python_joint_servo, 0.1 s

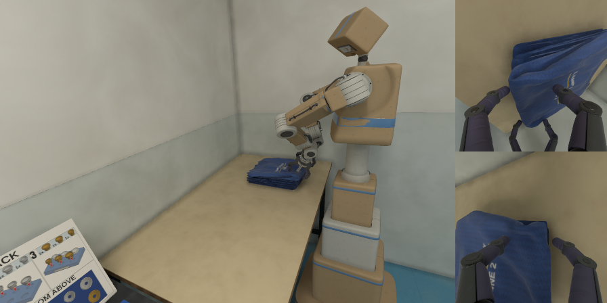R joints 73 -9 -143 95 -77 -36 33, 320 -237 94, 41 -40 -82, -90 -5 -43, 72, tips 0 -45 146, 0 44 147. L joints 64 -2 -127 91 -19 -49 -21, 310 -48 94, 42 -40 -82, 90 6 43, 73, tips 0 45 146, 0 -45 146. Torso joints 664. Base. Camera -60 1231 692, 53 -79 -31, -85 -53 -9
right.servo_j([1.269, -0.163, -2.503, 1.653, -1.346, -0.621, 0.578])
right.gripper.move(0.072)
right.move_thumb(0.000, -0.045, 0.146)
right.move_index(0.000, 0.044, 0.147)
left.servo_j([1.115, -0.043, -2.218, 1.585, -0.335, -0.864, -0.369])
left.gripper.move(0.073)
left.move_thumb(0.000, 0.045, 0.146)
left.move_index(0.000, -0.045, 0.146)
torso.move(0.664)
base.move(0.000, 0.000, 0.000)

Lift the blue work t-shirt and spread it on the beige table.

right.servo_j([1.287, -0.163, -2.513, 1.661, -1.310, -0.597, 0.556])
right.gripper.move(0.073)
left.servo_j([1.115, -0.038, -2.200, 1.579, -0.359, -0.839, -0.361])
torso.move(0.666)
